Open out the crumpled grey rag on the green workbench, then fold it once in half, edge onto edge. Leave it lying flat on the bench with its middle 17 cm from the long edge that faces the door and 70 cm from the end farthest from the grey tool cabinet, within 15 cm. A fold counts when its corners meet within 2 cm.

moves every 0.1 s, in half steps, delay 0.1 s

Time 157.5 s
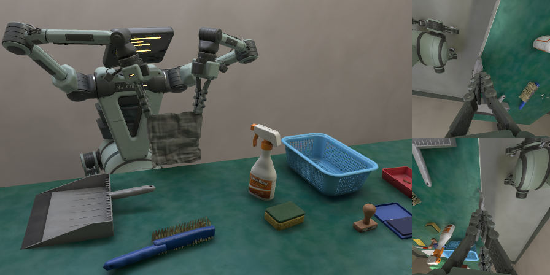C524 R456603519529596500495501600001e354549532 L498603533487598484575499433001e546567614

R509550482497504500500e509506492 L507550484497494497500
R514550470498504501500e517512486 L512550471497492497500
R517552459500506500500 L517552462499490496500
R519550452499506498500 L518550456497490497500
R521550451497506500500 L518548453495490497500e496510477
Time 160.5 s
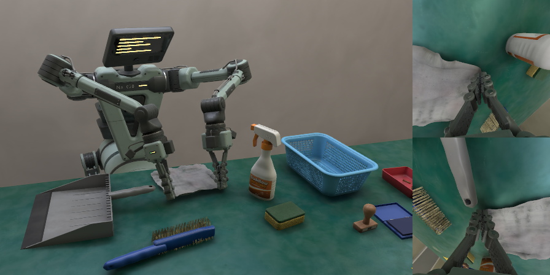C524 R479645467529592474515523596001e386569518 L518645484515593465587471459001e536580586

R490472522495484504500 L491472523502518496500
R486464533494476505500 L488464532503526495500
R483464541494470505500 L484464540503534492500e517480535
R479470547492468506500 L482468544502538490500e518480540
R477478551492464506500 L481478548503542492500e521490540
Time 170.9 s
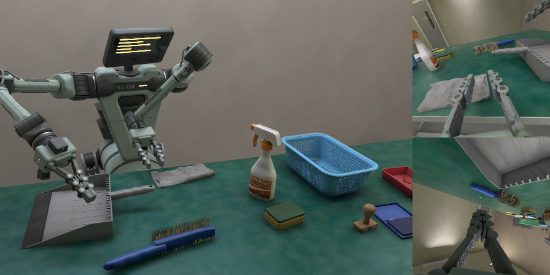C524 R435619423571547447560499580000e337583520 L463638504543524413410500456034e496563566

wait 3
L500506500
L500512500
L498522501
L497528500
L497532500
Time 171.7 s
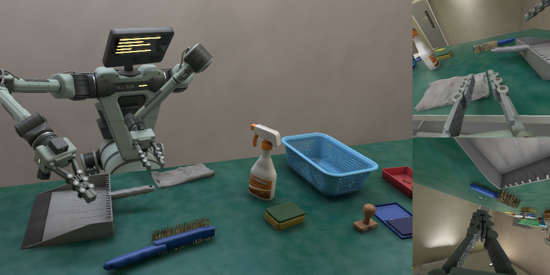C524 R436619423571547447560499580000e337583520 L463642504543524413410500456034e495566564

L497532500
L500526500
L500518500500500500493
L501510502
L505506503501500502484
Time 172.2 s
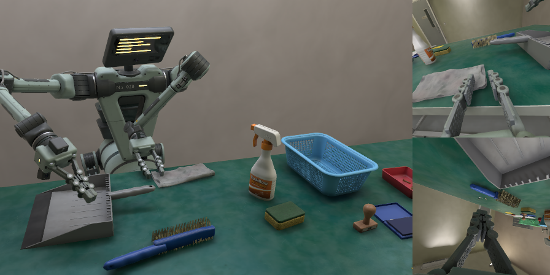C524 R436619423571547447560500580000e337583520 L462648504543524413410500456034e493571562

L508506503
L510506505503500500466
L510506505
L508506506
L507504505
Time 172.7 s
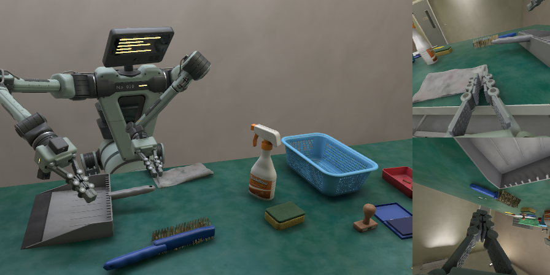C524 R436619423571547447560499580000e337583520 L465648505543523413410500456002e495570562

L507504505501500502500
L505504503
hold
hold
L500502500503500500511
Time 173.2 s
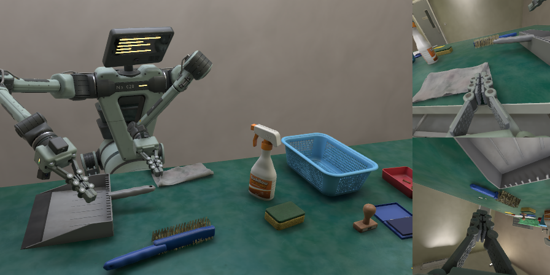C524 R435619423571547447560499580000e337583520 L466648506543523413410500456001e496570563

L499498498503500500514
L496492498
L492486497500500500523
L492486497502500496500
L490490495503502495526
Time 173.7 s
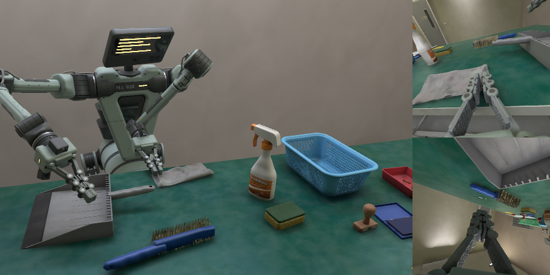C524 R436619423571547447560499580000e337583520 L464646505543524413410502456017e495568563

L490492495503504492500
L490496495505502490504
L493498495503502492500e482490500
L496500498502502493500
hold
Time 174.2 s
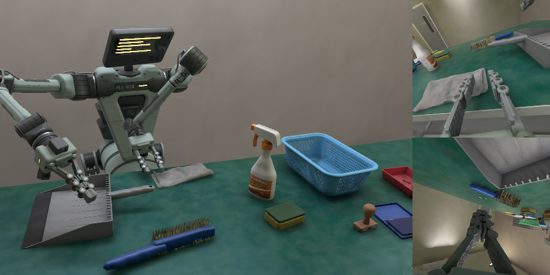C524 R435619423571547447560499580000e337583520 L462645504543524413410510458034e492566563

hold
L500502500
L499506498
L499512498
L500514500
L501512502
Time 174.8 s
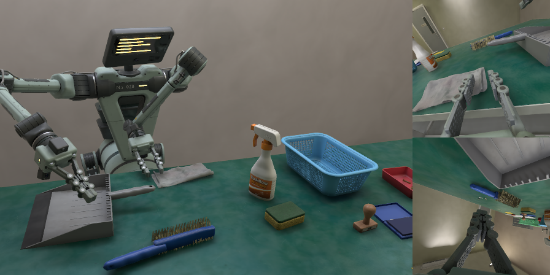C524 R436619423571547447560499580000e337583520 L462647504543524413410510458034e491568562

L501510502500500500497
hold
L503506500503500500491
L504506502503500497500
L510506505503500497490
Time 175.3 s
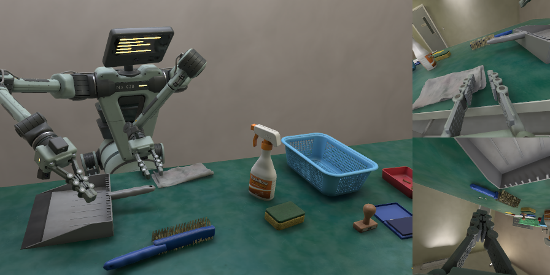C524 R435619423571547447560499580000e337583520 L462648504542524413409510459029e491568562

L510506505503500497500
L512506505505500496494
L512506505
L512506505504498499493
L512506505503498500493
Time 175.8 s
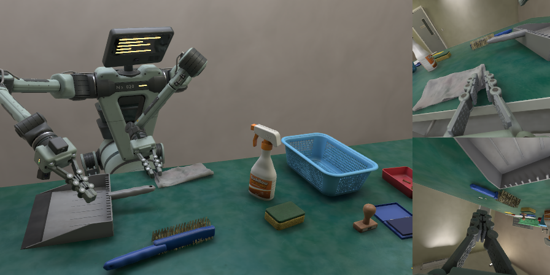C524 R435619423571547447560499580000e337583520 L463648505542524412409512460013e492568563

L511506507500498503495
L510506505
L508506503501498502500
hold
hold
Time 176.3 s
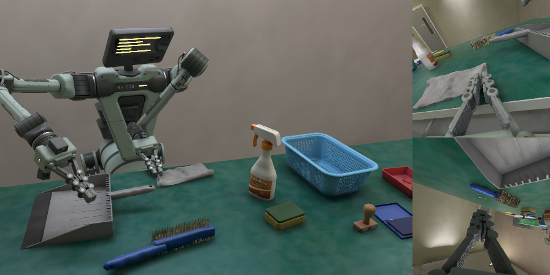C524 R435619423571547447560499580000e337583520 L465648505542523412409510459006e493568563

hold
hold
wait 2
L504500502501498502500
L507494502500498503500
L507482502498498504500
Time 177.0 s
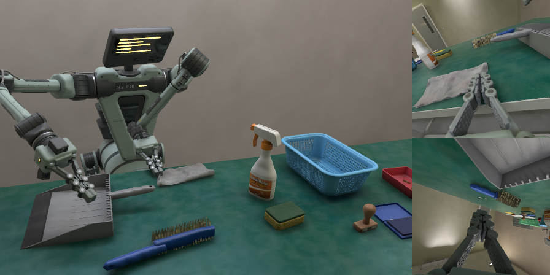C524 R435619423571547447560499580000e337583520 L466648506543524413410509458002e493568563

L505470503498498507500
L508464503498498507500
L514462504497498505500
L516460507497498505500
L519462507497498505500
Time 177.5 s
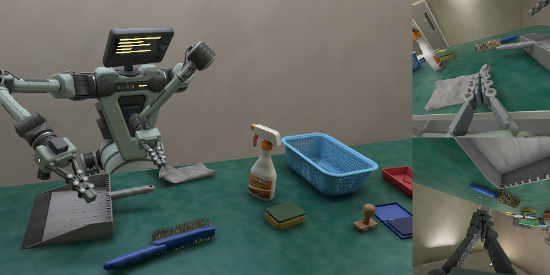C524 R436619423571547447560499580000e337583520 L469638507543524413410503457002e500561569

L515472505
L508480503498500501500
L503490500498500501500
hold
L500500500
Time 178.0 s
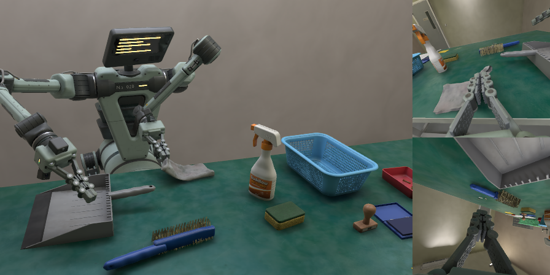C524 R436619423571547447560499580000e337583520 L471633508542524413410500456002e504558573

hold
hold
L506492500
L514484504
L522470507
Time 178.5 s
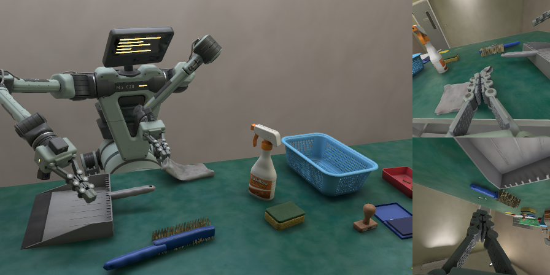C524 R436619423571547447560499580000e337583520 L472632508543524413410500456002e504557573

L528458511e526464543
L534452513
L537450513
L539448512
L540446510
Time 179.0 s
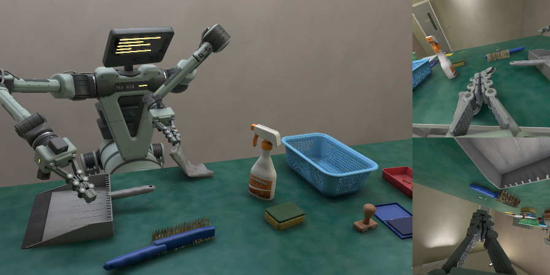C524 R436619423571547447560499580000e337583520 L482618512542524413410500456002e515547589

L541446508
L541446505
L539442496499498498500
L538438489496498498500e535498554
L535440483e543514545
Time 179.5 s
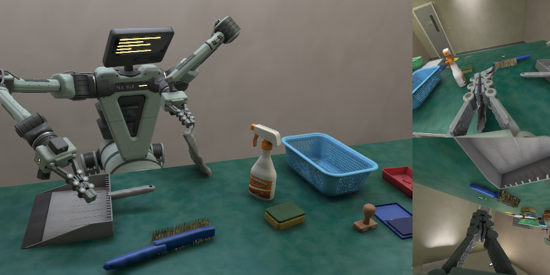C524 R435619423571547447560499580000e337583520 L493602512543523413410500456002e525544607

L534444481496500498500
L524456485
R500500500 L513472491
L507486496
hold
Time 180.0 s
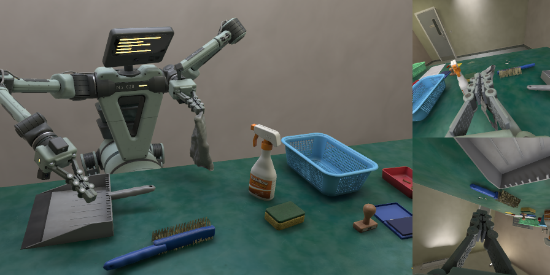C524 R436619423571547447560499580000e337583520 L499592508543521412410500456002e530545614

hold
hold
hold
hold
hold
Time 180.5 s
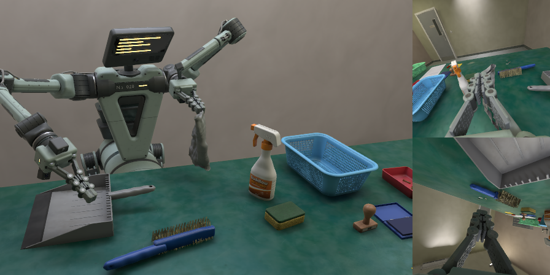C524 R436619423571547447560499580000e337583520 L499592508543521412410500456002e530545614

hold
hold
hold
hold
hold
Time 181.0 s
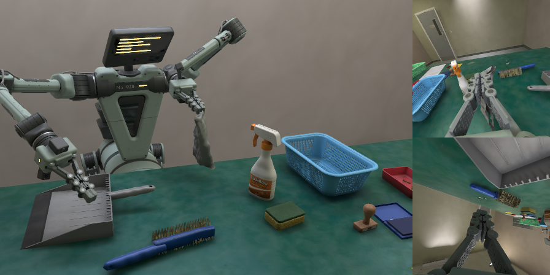C524 R436619423571547447560499580000e337583520 L499592508543521412410500456002e530545614

hold
hold
hold
hold
hold
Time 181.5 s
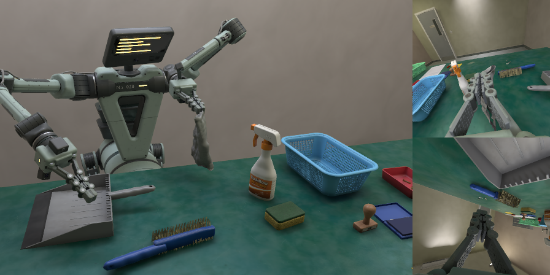C524 R436619423571547447560499580000e337583520 L499592508543521412410500456002e530545614

hold
L505498488
L514498473
L524496454499500498500
L531492437
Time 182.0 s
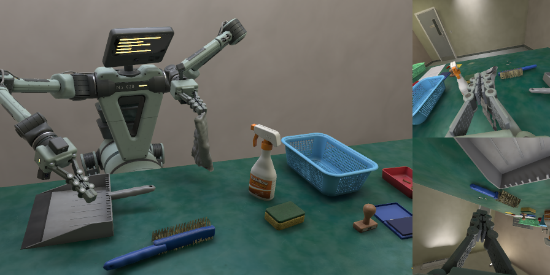C524 R436619423571547447560499580000e337583520 L501592502543520412410500456002e531546612

L534492429497500500500e515532469
L537490426e517536467
L540492424e505526469
L537488424497502500500e496518467
L537490424e491516465
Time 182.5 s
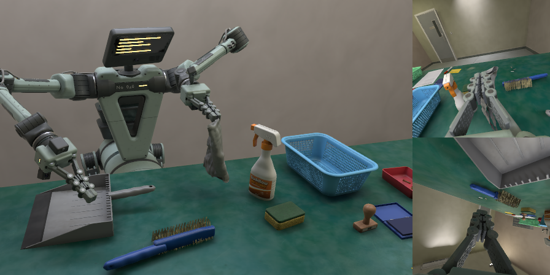C524 R436619423571547447560499580000e337582520 L512589482543519412410500456002e532553602

L537490424497500497500e489516462
L537494426e486518459
L537496426497500500500e485518460
L538496431497498500500
L537498432496498498500e491534455
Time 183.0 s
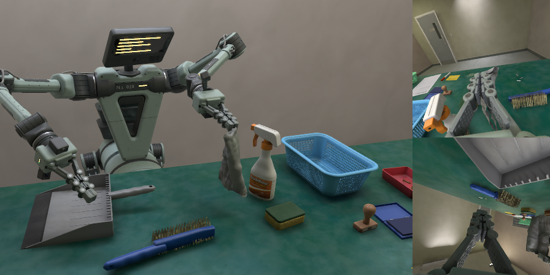C524 R436619423571547447560500580000e337583520 L523588461545517412411500455002e528558591

L537500432496498498500e494546453
L540502432497496500500e485542452
L537500432e475534453
L536498435496498498500e468530453
L537502442496496498500
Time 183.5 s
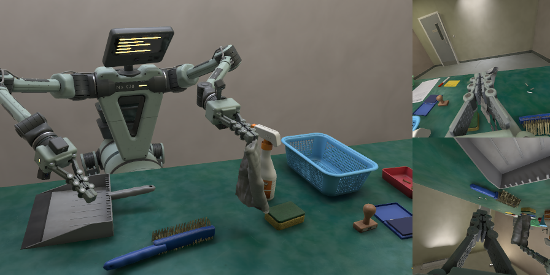C524 R436619423571547447560500580000e337582520 L533588442547515413412500452002e522568578

L537506448
L537506458499498498500
L538508465496496498500
L540508466496496498500
L540510466499496498500
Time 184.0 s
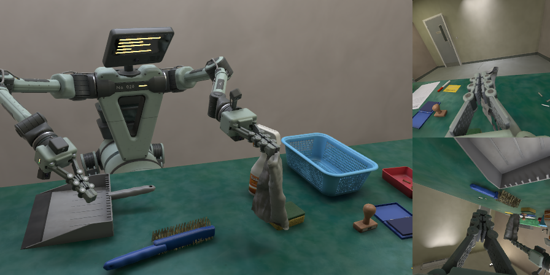C524 R436619423571547447560500580000e337583520 L544590430551512415414500449002e514578568

L539510472497496500500
L537510476496496498500
L537512485
L532512494499496498500
L531512502497494500500
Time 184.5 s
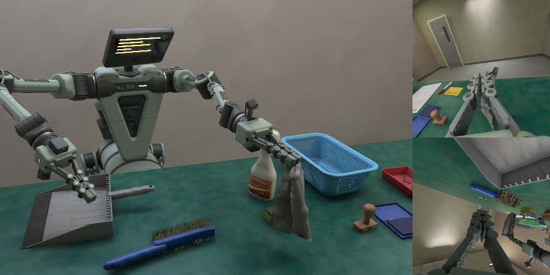C524 R436619423571547447560500580000e337583520 L554593425554511416416500446002e506589560

R500500500 L529514507497494500500
L530516511499494498500
L528512511499494498500
L519508507499494498500
L511506504
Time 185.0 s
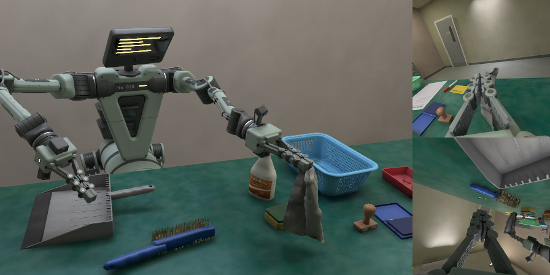C524 R436619423571547447560499580000e337583520 L561596427558509419419500442002e506592560

L505504503
hold
hold
L499500498
hold
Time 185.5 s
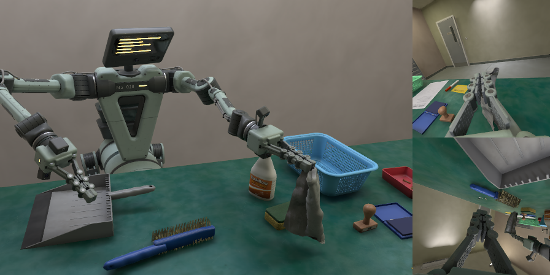C524 R436619423571547447560499580000e337583520 L562597428559508419419500441002e507593560

hold
hold
hold
hold
hold
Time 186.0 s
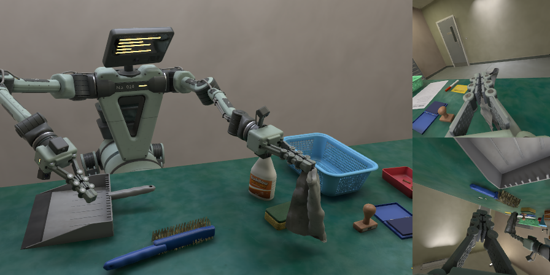C524 R436619423571547447560499580000e337583520 L562597428559509419419500441002e506593560

hold
hold
hold
hold
hold
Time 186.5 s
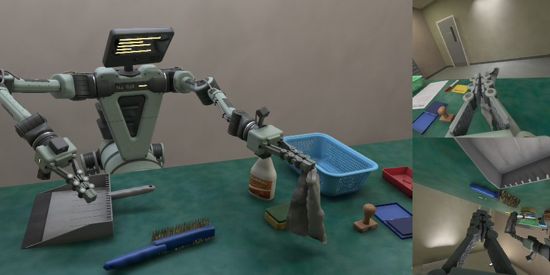C524 R436619423571547447560499580000e337583520 L562597428559509419419500441002e506593560

hold
hold
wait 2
L503504500
L504508502500498500500
L507514502500496500500
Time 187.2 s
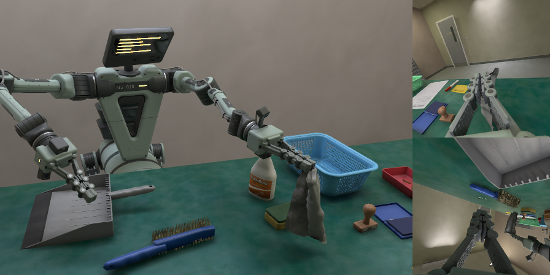C524 R436619423571547447560499580000e337583520 L562597428559508419419500441002e506593560

L508518503499496498500
L511522504497494500500
L513522502
R500500500 L506522500500498500500
L500520500
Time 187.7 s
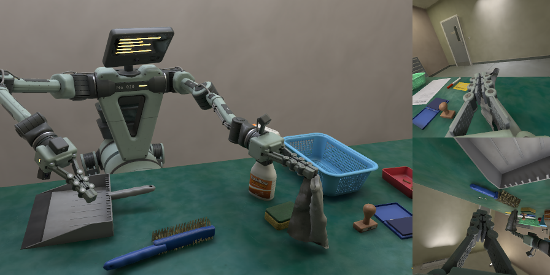C524 R436619423571547447560499580000e337583520 L565603428562508422422500438002e504598558

L496522498
L492522494500502500500
L487518490499506498500
L482516489500510500500
L477514485500512500500
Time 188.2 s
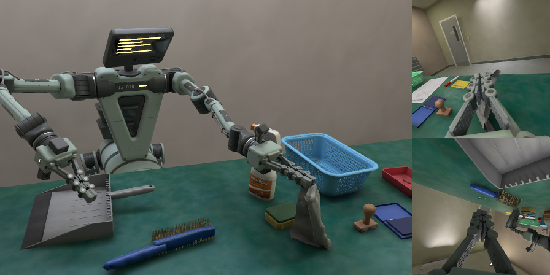C524 R436619423571547447560499580000e337583520 L563608427560507421420500439002e503601558

L473514484500512500500
L469516482500514500500
L470514483500514500500
L469516485501514502500
L469518485501514502500
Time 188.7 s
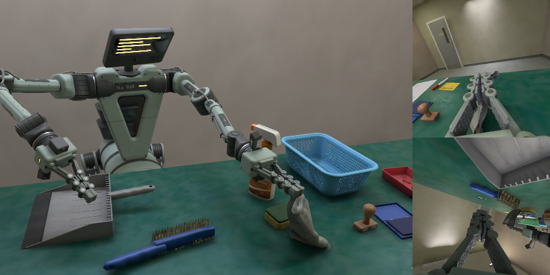C524 R436619423571547447560499580000e337583520 L556612423550507414414500450002e503602558

L470520486501514502500
L467520486503512500500
L468522488503512500500
L470524489501510502500
L471524491501508502500
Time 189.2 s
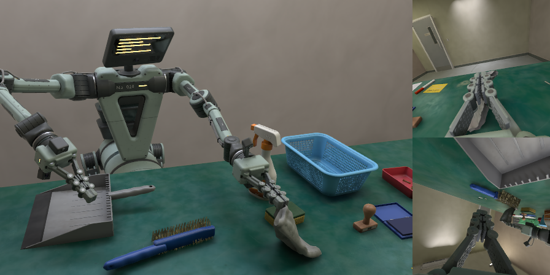C524 R436619423571547447560499580000e337583520 L547617419539509408408500461002e502605557

L468524490503508500500
L471524493503508500500
L476524494503506500500
L482518494501506502500
L485512495501504502500
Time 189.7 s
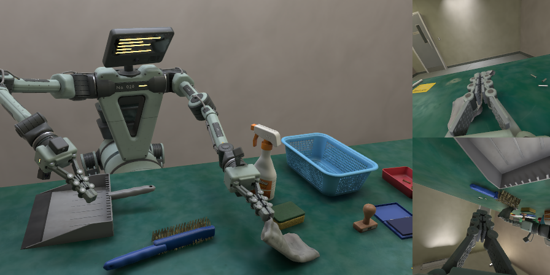C524 R436619423571547447560500580000e337583520 L539624417533512406406500467002e500608557

L494504500
hold
hold
hold
hold
L497502500500502500500
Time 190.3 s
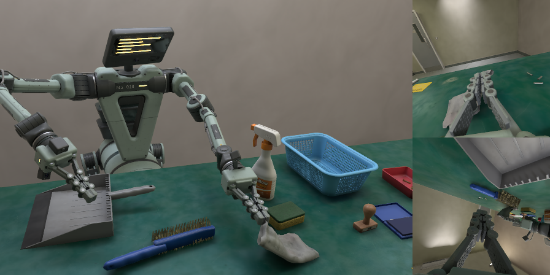C524 R436619423571547447560499580000e337583520 L537626416531512406405500469002e500608556

L493504498
L486508496500504500500
L478510495502506499500
L476512497503506500500
L476512497501504502500
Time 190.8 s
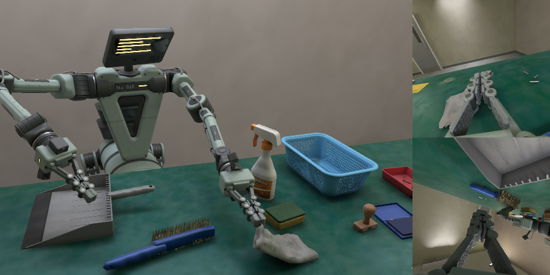C524 R436619423571547447560499580000e337583520 L534627415528513405404500472002e500609557

L476514494501504502500
L478514495503506500500
L479514497503506500500
L486512499501504502500
L485516497501504502500
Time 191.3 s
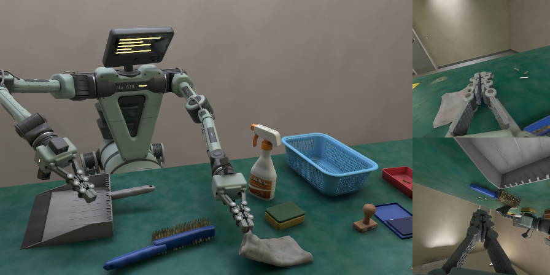C524 R436619423571547447560500580000e337583520 L528631414523515404403500477002e498610556

L486514499503504500500
L486512499
L489510499503502500500
L490510498
L494504500500502500500
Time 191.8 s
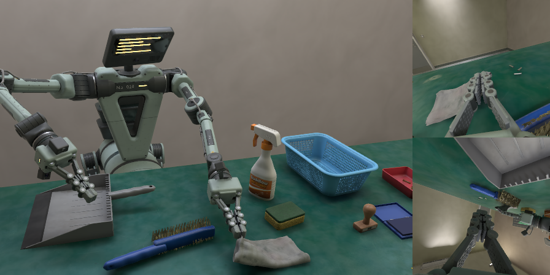C524 R436619423571547447560499580000e337583520 L524635414520517404402500479002e497611556

hold
L500502500
hold
hold
L500502500
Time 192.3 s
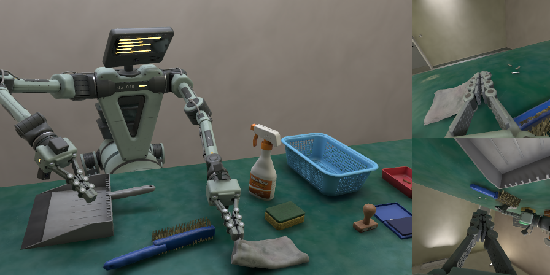C524 R436619423571547447560499580000e337583520 L523635414520517403402500480002e497612556

L501506502
L501512502503500500500
L503516503503502500500
L500516503503502500500
L503520503
